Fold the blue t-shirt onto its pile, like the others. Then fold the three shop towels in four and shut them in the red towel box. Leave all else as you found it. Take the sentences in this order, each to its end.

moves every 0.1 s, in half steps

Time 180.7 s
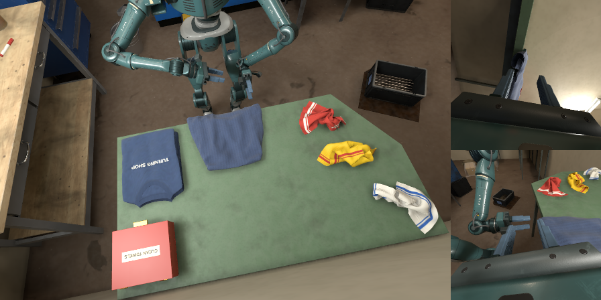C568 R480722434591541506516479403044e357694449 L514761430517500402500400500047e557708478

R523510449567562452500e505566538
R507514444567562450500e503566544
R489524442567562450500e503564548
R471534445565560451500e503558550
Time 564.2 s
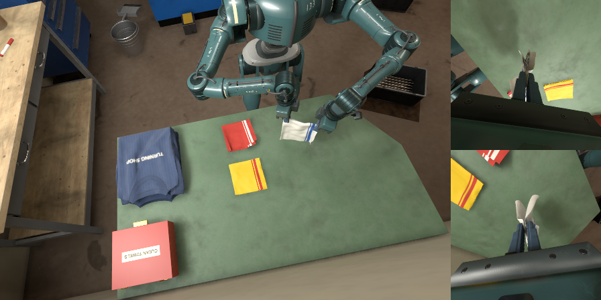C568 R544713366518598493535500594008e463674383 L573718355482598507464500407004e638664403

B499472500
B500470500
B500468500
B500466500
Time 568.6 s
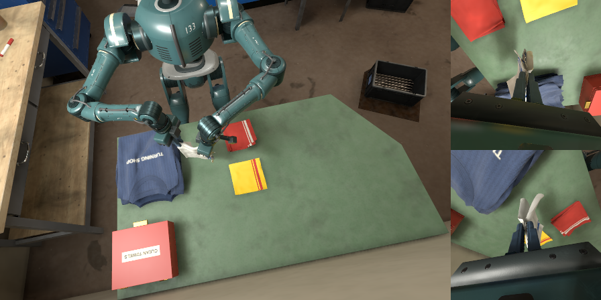C568 R437713342519598493530502595008e354674365 L466718333482598504470499405004e527664386

R524506405492476502500 L529504445492476502500
R524508403490472502500 L529508443490472502500
R522510409488472500500 L527510449490470500500
R518512422488472500500 L523510453490472500500
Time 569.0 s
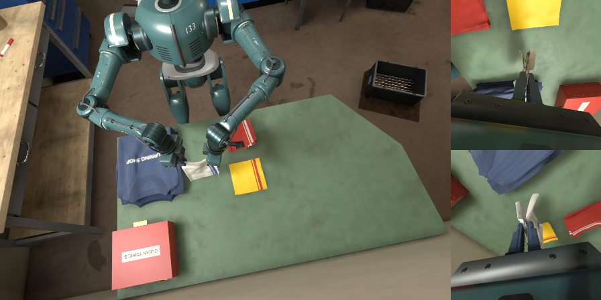C568 R442715321520598490510508599008e365674362 L472720322481598494491492401004e527665385

R514514432488472502500 L519512458488472500500
R513516442488472502500 L515516464488472500500e500498498
R511520454490474500500 L513520468490474502500
R507528466492480500500 L509526472492478502500
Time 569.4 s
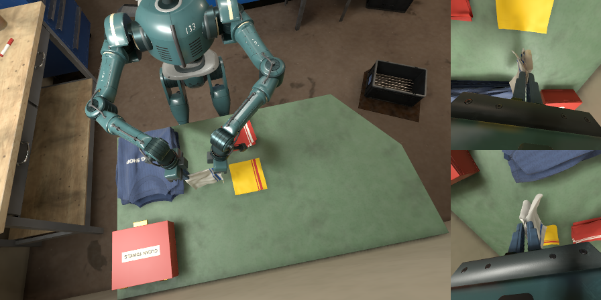C568 R445719309521597487489515598008e372674361 L475724314483597482511484402004e527666385

R505538474492486500500 L505538476494484500500
R502552482494492500500e506516502 L504552482
R500560490496498500500 L502558490496498500500
R498548506 L498546506
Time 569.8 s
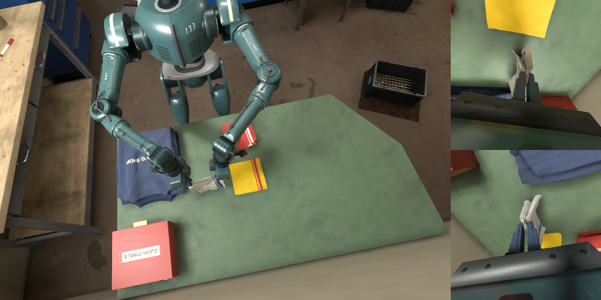C568 R446730306522596485485519597008e375678361 L476735311484596479516481403004e525671385

R497532524498500500500 L497530524498500500500
R493518542 L495520542498500498500
R491516558498500500500 L491516556
R489516562 L489516562498500500500
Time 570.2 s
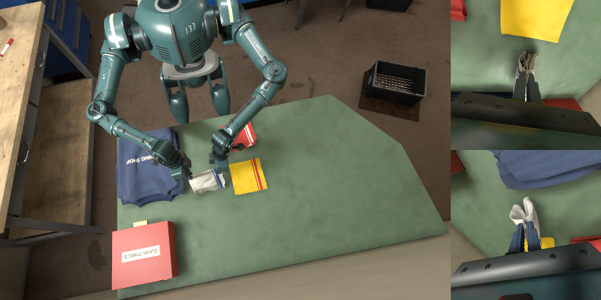C568 R444735316522596483484521597008e368682363 L474740321484596477516480403004e531674388

R489518560 L491518560e532500519
R491522554500500500500 L493522552e524500515
R493526550498500500500 L493522544498500500500
R493530548 L493528544
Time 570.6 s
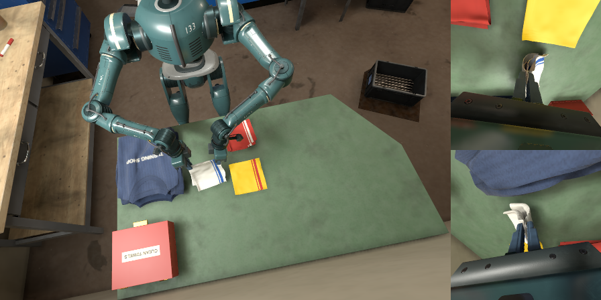C568 R442740327522596482484521596008e361685365 L473744331484596476516478404004e537674392

R493530544 L493528542
R493532544500500498500 L495528540
R493532544498500500500e480512510 L493528540500500500500
R493532544498500500500e484510508 L493530540498500500500
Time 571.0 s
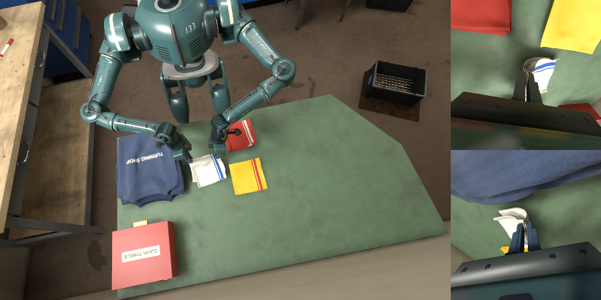C568 R441746337522596481485523596008e356689368 L471750340484596476515478404004e540677394

R493532544498500500500 L495528540496500500500
R493534546498500500500 L493528540
R493534546496500500500 L493528540498500498500
R493532542 L495528538496500498500
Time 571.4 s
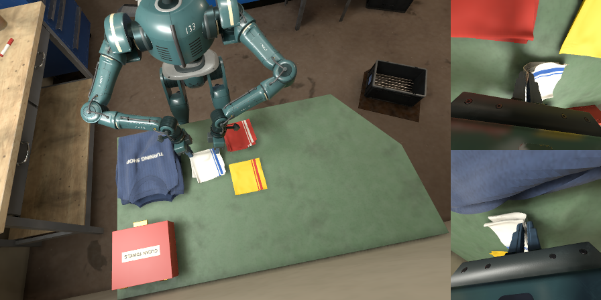C568 R439755348522595479485525596008e353693370 L470757350485595473515475404004e541681396

R493530540498500498500 L495526538
R495526540 L495520534e504508506
R495522536 L495518530
R495518526 L497512524
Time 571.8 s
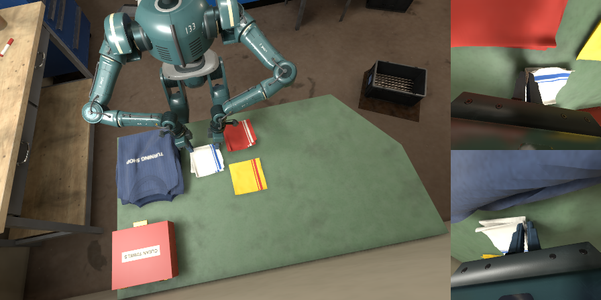C568 R438760356523595478485526595008e351697373 L468762357485595472515474405004e542684398

R496512518 L498508516
L500504508
R498502502
hold
R500500500
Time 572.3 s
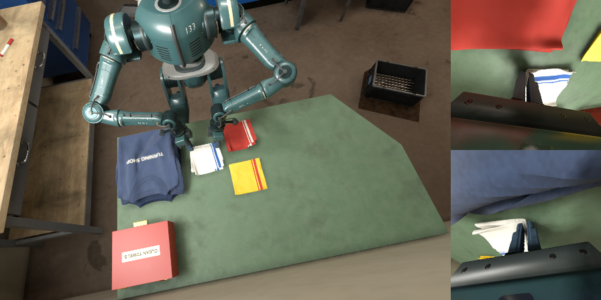C568 R437761358523595478485526595008e350698374 L468762359485595472515474404004e543685398

L500500500
hold
R500500502502500502507 L500500500500500500510
R500498504 L500498504502500500500
R498498506504500500514 L498498506504500502520
R498498508506500500500 L498498508506500502500
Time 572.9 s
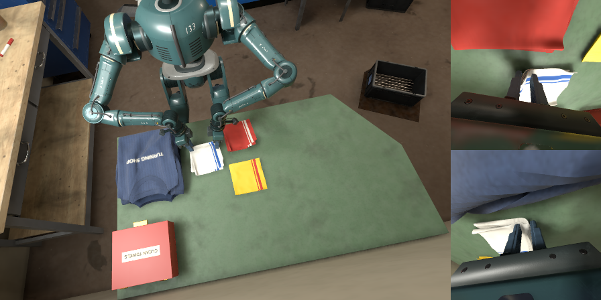C568 R437761359523595480485524596024e350698374 L468762360485595474515476404022e543684399

R498498510506500500511 L498498512506500500512
R500498510504500502500 L498498514504500500500
R498498512504500502506 L496498516504500502505
R498498518506498500500 L496498520506500502500
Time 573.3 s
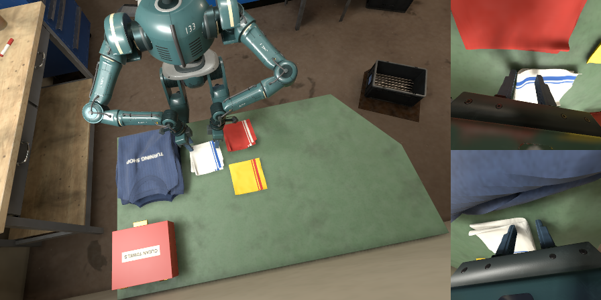C568 R437761361522596483485520597039e350698374 L468762363484596477515480403038e543684399

R496498522508500500500 L495500526508500502500
R495500528508500502500 L495500534508500502500
R495498530508500502500 L495498540508500500500
R495490526508500502500 L495490536508500500500
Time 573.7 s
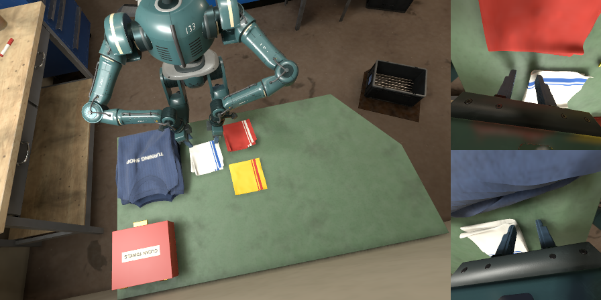C568 R436760367521597489484514598039e350698374 L467761370483597483516486402038e544685400

R494480516508500504500 L497480528510500500500
R494458508508500504500 L504458518510500498500
R494440502508500504500 L508442512510500498500e510462498
R494442494508500506500 L510442504508500498500e508456496
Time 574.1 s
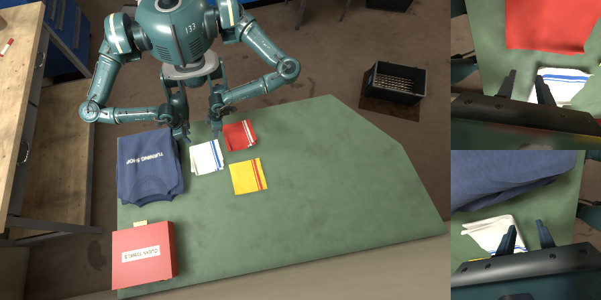C568 R434751369518598495484508598039e349694373 L467753374484598490516493402038e546680400

R498452486506500506500 L512450492506500496500e504466496
R499456474504502506500 L516456480506500494500e502474496
R501458464502500506500 L519460470504500494500e498472494
R503462454502500508500 L521464458504500494500
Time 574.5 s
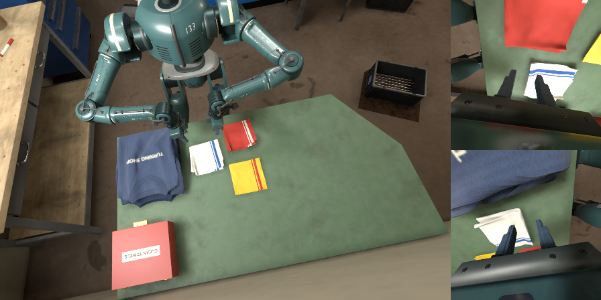C568 R434741364514599498484504599039e351688369 L470742370488599494516496401038e546673399

R505466444502500508500 L523466447506500494500
R507470434504500506500 L525470437506500494500
R506476430504500506500e528474483 L524474431504500496500
R507484442 L521482440504500496500
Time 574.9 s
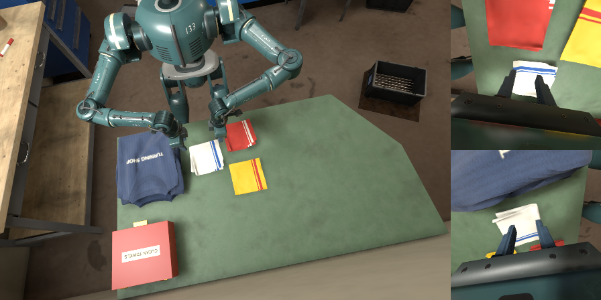C568 R435735350509600501484500599039e357683366 L476736357492600498516499401038e544669396

R507490458500500504500 L517490456
R504494478 L510496478
L504498494
R500502500
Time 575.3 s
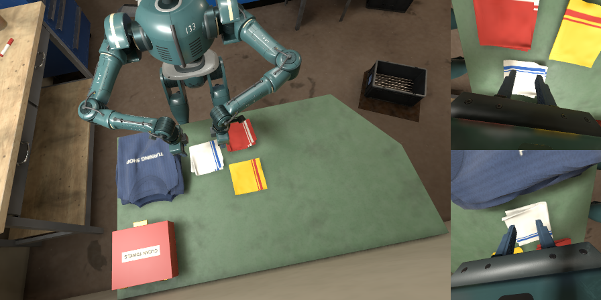C568 R436733344507600501484500599039e360681364 L478734351493600499516500401038e542668395

hold
R498500500500502500503
R492492500500508500500 L504496504500498498500
R486484498500516498503 L510488508500494498500
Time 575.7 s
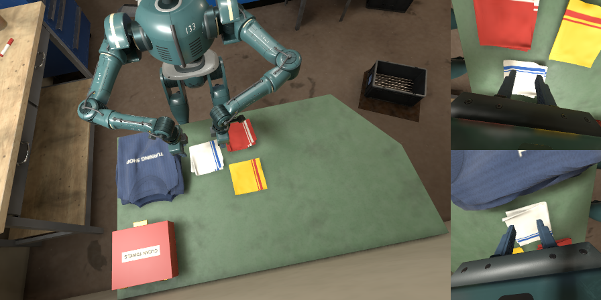C568 R436733344507600501485500599042e359681364 L478734351493600499516500401038e542668395

R474474497498526496500 L520480514500490498500
R464466497498534496503 L526474517502488498500
R462462499500536496500 L528472519502488498500
R460464499500536498503 L528470519500488498500
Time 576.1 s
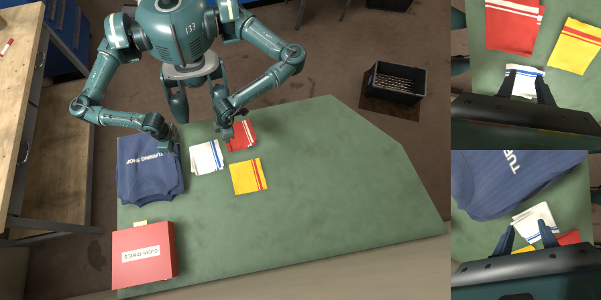C568 R428726344510600498510501600047e351679367 L484729355495600499524500403038e547665399

R460464497498538498500 L530472521500488498500
R458464499498538496500 L531472523502488498500
R456466499500536496500 L531472523502488498500e525478527
R456468499500536496505 L531472523502488496500
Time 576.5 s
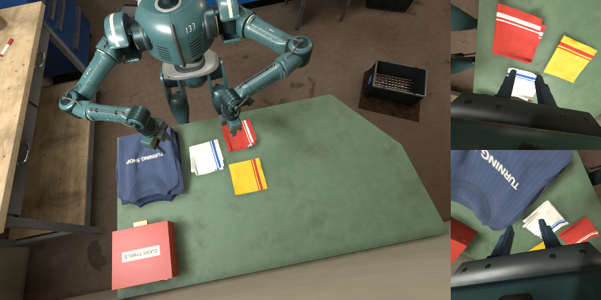C568 R419718344511599494538502593050e343676371 L490722360496600499533500406038e552662405

R456468499500538496500 L531474523502488496500
R454470501500538496503 L533476523502488498500
R454470501498536496500 L533474523500488498500
R454470501498536498500 L533472523500488498500
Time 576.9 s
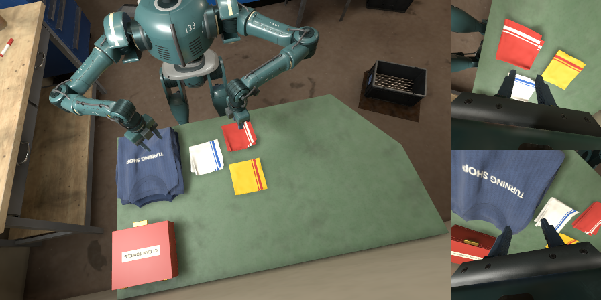C568 R409711344512599489562501578058e334673376 L497716365498600499542500409038e557659411

R452470499498536498500 L533474525502488498500
R452474499498536496505 L533476525502486498500
R450476501494536496500 L535476525500486498500
R448474501490536498503 L535474525500486498500
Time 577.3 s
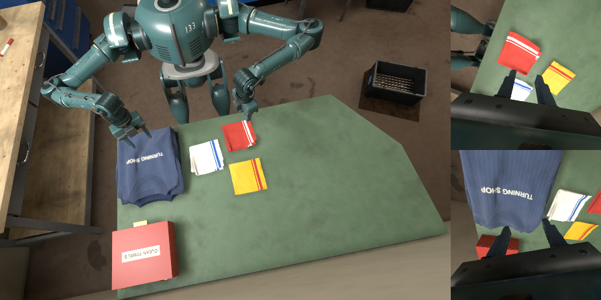C568 R399705344511598483582501558063e326670383 L505711370500600500551500414038e562657419

R448474499488536498500 L535474527500486500500
R448476499488534498500 L535476527500484500500
R446476501488534498500 L535476529502484500500
R444474503488536498505 L535476527502486500500
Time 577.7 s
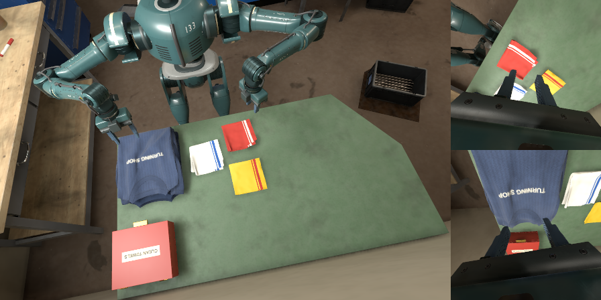C568 R387700344506596472594504533066e319668391 L513705377500600500561500421038e566657429

R442476503488536498500 L537476529500486500500
R442478503488534498503 L537478529500486500500
R442478505488534498500 L537478531500486498500
R440478505488536498500 L537476531500484498500
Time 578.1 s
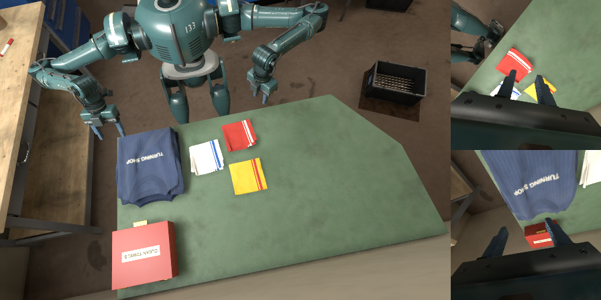C568 R374695345499593462600504506074e312666401 L521700383500600500569500428038e569657439

R438480505488536498500 L539476531500484500500
R436480507488534500505 L539478531502486500500
R436480509488534500500 L539480533502486500500
R440482507490534498500 L539480531500486500500
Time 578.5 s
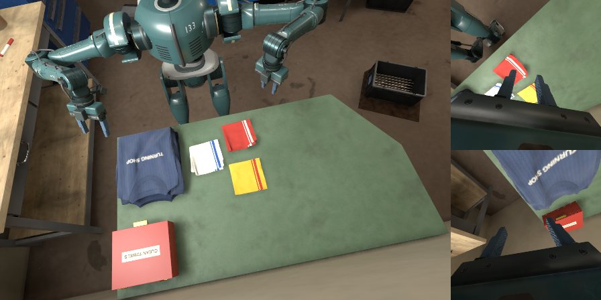C568 R360690347488589455598502479079e308664412 L529695390500600500577500436038e571658449

R452488507492528498500 L531484525500488500500
R466492505494518500500 L520488518500492500500
R482496500496508500500 L510494508
hold
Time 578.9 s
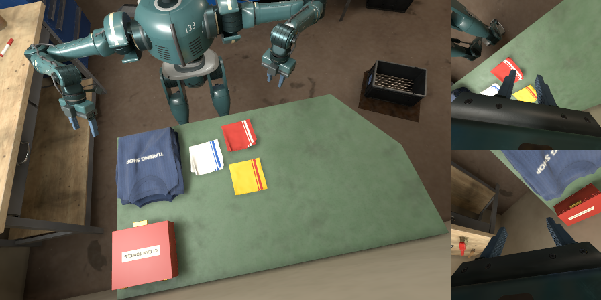C568 R353688348482587453594500465079e306663418 L534692394500600499581500441038e572660456

hold
hold
hold
Re500504498 Le500500498
R500506500e500510498 L500508500e500506498
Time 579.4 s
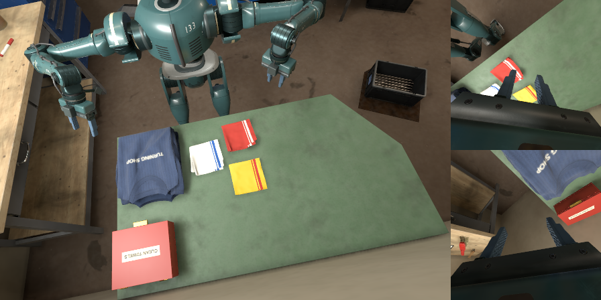C568 R353688348482586453593500465079e306663418 L534692394500600500581500441038e571660455

R500518500e500520498 L500518500e500518498
R500532500e500530500 L500532500e500530500
R500542500e500536502 L500542500e500536502
R500546500e500536502 L500546500e500538502
